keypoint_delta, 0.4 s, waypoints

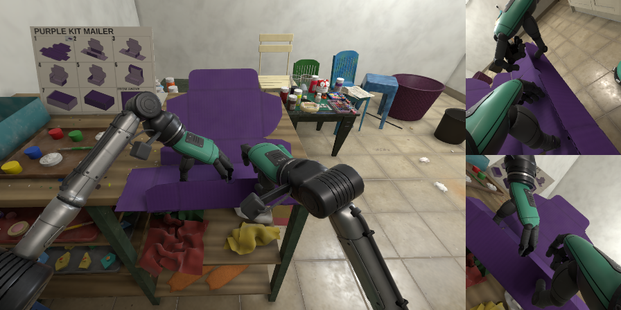R 43 350 346, -18 91 38, -37 -42 83, 28, tips 15 17 106, 16 77 107, 6 44 74, -10 40 66, -21 39 60. L -64 389 365, 1 100 0, -100 1 -2, 79, tips 15 1 124, 21 -93 125, 3 -93 124, -12 -95 122, -28 -96 107. Base. Head -2 26. Camera 1205, 0 64 77, 100 -1 0

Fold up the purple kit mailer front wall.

R506491463500503483481504483t500498500i500499500m500500500r500500500l500500500 L499511500504501499495500498t500499500i500499500m501500501r500500500l501500500 B500500500
